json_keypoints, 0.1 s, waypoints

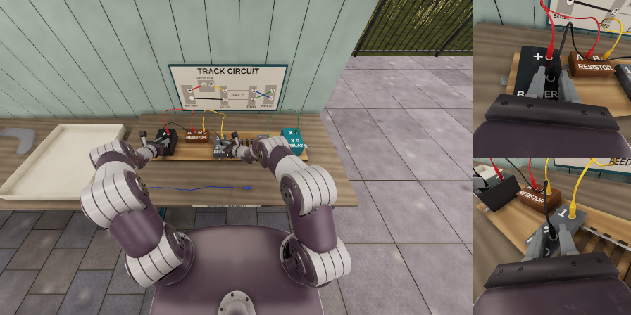R 616 84 70, 64 64 -42, 71 -70 1, 29. L 619 405 103, 90 -13 -42, -15 -99 -1, 29. Base. Camera 16 2 779, 59 0 -81, 1 -100 0
{"right": {"points": [539.4, 6.9, 121.1, 598.3, 101.5, 70.2, 633.3, 67.1, 70.5]}, "left": {"points": [511.5, 421.0, 153.9, 615.3, 380.7, 102.9, 622.7, 429.3, 103.2]}, "base": [0.0, 0.0, 0.000]}

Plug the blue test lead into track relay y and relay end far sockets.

{"right": {"points": [540.2, 6.1, 119.9, 598.3, 101.2, 69.2, 633.6, 67.0, 69.3]}, "left": {"points": [512.1, 420.8, 153.7, 615.7, 380.7, 102.2, 623.1, 429.3, 102.7]}, "base": [0.0, -0.6, 0.000]}
